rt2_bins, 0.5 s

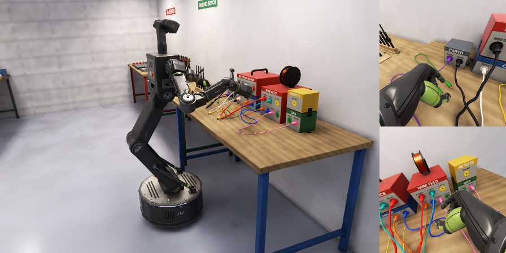R 466 -354 1017, 42 67 -61, 84 -54 -1, 19, tips 15 23 124, 15 71 125, 6 43 74, -10 40 66, -21 39 60. L 475 243 928, 40 -43 -81, -73 -68 0, 19, tips 15 -23 124, 15 -70 125, 6 -43 74, -10 -40 66, -21 -39 59. Base. Camera -469 -1889 1457, 31 89 -34, 94 -35 -5

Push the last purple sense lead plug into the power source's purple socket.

0 127 129 129 128 128 128 205 128 128 128 128 128 128 128 128 128 128 128 128 128 128 128 79 137 111 121 122 5 205 128 128 128 128 128 128 128 128 128 128 128 128 128 128 128 128 128 128
